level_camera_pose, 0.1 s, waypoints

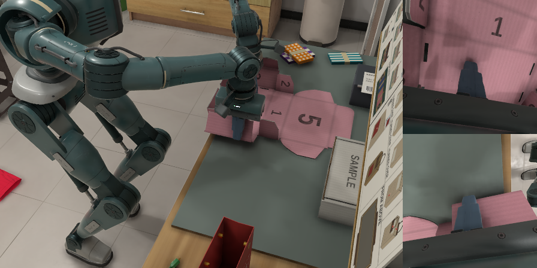R 92 789 882, 0 100 0, -94 0 33, 0. L 153 825 1083, 17 95 -28, -33 -21 -92, 0. Base. Camera 851, 0 67 75, 100 0 0
R523697470500600500406500533000 L538706521517595472467479408000 B500500500

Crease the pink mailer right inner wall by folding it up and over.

R525700475500600501405499533000 L538710521516595473467480408000 B500500499
